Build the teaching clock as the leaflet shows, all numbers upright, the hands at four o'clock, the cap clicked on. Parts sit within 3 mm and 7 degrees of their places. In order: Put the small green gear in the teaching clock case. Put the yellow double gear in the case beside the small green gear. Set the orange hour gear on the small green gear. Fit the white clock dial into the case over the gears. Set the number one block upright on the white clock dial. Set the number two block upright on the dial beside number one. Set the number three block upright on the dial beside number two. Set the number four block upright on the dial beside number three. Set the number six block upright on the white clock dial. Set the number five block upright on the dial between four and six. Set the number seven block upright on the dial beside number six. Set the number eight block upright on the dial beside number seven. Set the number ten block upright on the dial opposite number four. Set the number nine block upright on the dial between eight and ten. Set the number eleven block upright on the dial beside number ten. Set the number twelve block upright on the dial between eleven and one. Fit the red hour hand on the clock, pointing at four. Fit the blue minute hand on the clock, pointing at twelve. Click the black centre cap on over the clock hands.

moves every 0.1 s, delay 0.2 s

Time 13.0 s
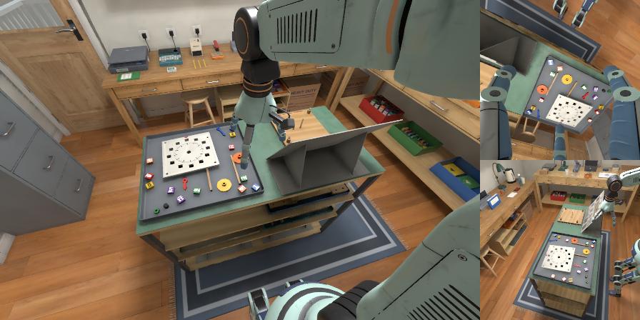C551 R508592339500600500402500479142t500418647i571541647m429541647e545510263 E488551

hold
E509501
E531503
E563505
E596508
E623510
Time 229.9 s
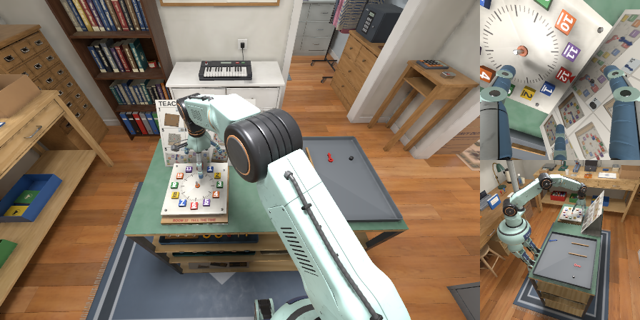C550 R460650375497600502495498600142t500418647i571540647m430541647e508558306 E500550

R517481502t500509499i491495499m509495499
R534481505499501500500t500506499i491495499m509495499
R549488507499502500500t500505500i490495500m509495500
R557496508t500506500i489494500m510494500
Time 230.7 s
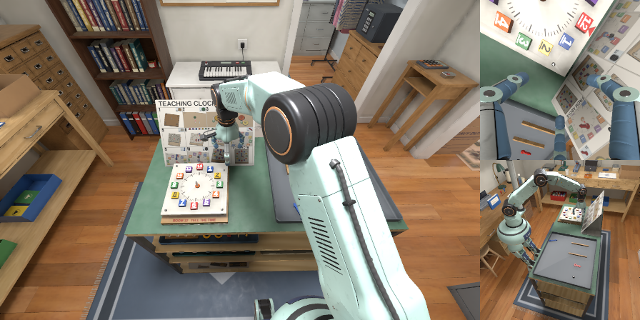C550 R490642379497600502498498600095t500440647i546527646m454527647e523545305 E500550

R560500508500501499500t500508500i490494491m510494492
R560500508500502499500t500509500i488493488m512493487
R560500508499502499500t500511496i489494491m510494490
R559500508t500512492i490494495m510494494
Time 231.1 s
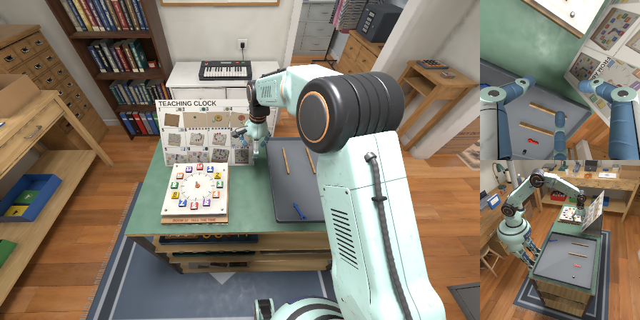C550 R517642383498600501500499600069t500449647i533519639m467519641e535541305 E500550

R560500508500502499500t500512489i493496498m508496498
R558500508t500512490m505497500
R560500508500501499500t500510493
R560500508499501499500t500508497i499499500m501499500
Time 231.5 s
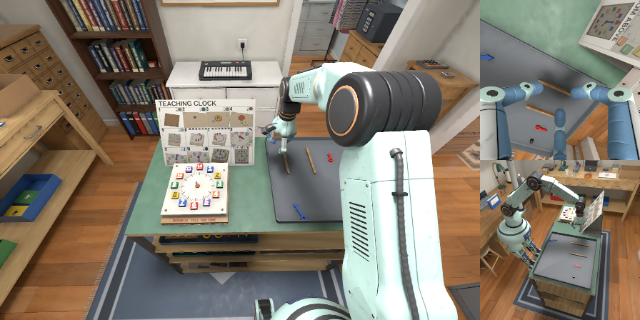C550 R543642386498600501503499600041t500465637i521513632m478513633e547541307 E500550

R560500508500502499500t500506499
R559500508500502499500t500501501
R560500508t500495502i496498499m504498498
R559501508500501499500t500502500i500500501m501500500
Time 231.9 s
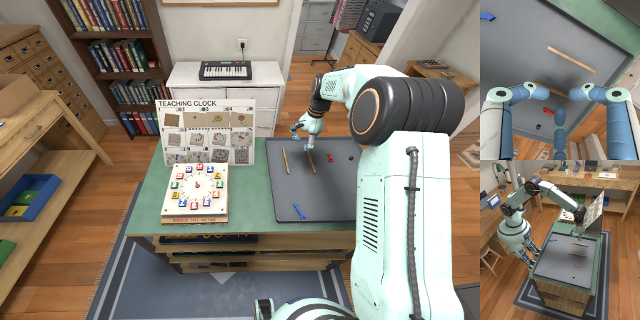C550 R565642390498600500504500600033t500474633i520512632m480512633e558544309 E500550

R560504508500502499500t500504499
R556510508500502499500i502501501
R547525506
R536539505500501499500m499500500
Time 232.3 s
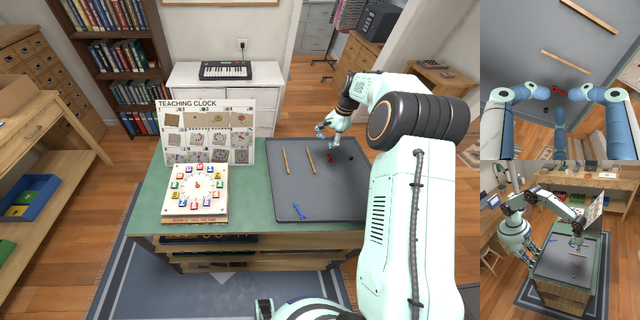C550 R595643394499600500507500600030t500476633i519511633m481511632e571553313 E500550

R520543503
R507538502
R501527501
R500518500
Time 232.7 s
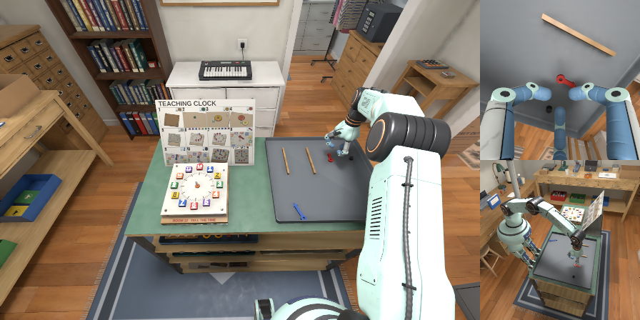C550 R608657395499600499508501600030t500477633i520512633m480511633e580567318 E500550

R500508500
hold
hold
R499508501500499500500
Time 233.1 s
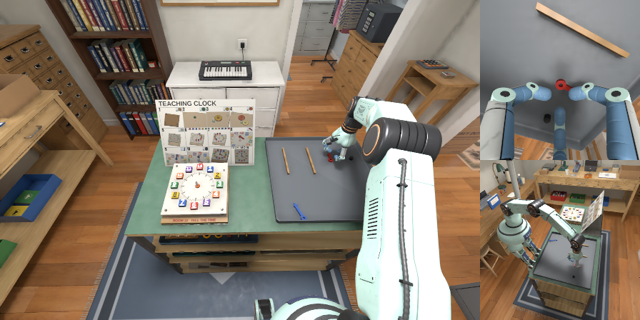C550 R608665396500600500508500600030t500477633i520512633m480511633e580571319 E500550

R499516501500498500500
R500523501
R500526501
R500523500
